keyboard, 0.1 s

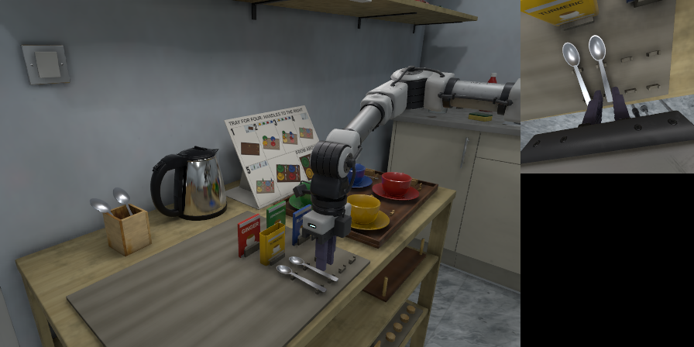R 132 412 602, 0 100 0, 67 0 74, 18. Base. Camera 461, 0 34 94, 100 1 0

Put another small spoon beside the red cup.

> a1 f6
